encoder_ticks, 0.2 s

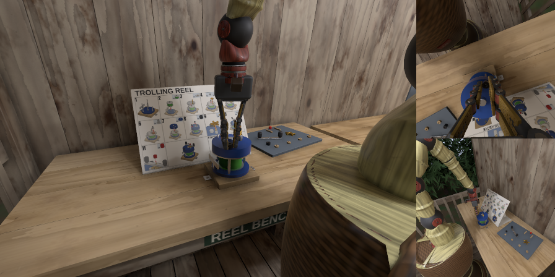R joints -10 -1 29 125 1 27 42, 397 69 144, 1 1 -100, 54 84 1, 16. Torso joints 277. Camera 9 408 361, 77 -52 -38, -56 -83 -1
1934,2040,2373,3465,2059,2353,2528,16,277

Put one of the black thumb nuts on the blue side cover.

1935,2041,2375,3466,2058,2355,2846,8,277
